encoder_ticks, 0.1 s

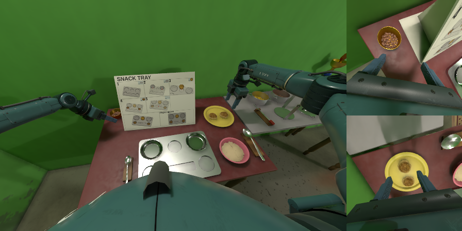R joints 87 40 -101 48 -83 78 -85, 597 -392 115, 1 1 -100, -100 -5 -1, 66. L joints 78 55 -98 75 108 -45 -26, 580 307 77, 33 -39 -86, -61 -78 12, 95. Torso joints 400. Base. Camera 109 -8 549, 69 -7 -72, -10 -100 0
3039,2504,898,2598,1107,2935,1082,66,2937,2675,934,2905,3275,1533,1752,95,400,0,0,2048

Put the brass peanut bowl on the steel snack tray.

3037,2504,898,2596,1107,2934,1082,66,2906,2581,981,2737,3322,1532,1592,95,402,0,0,2048
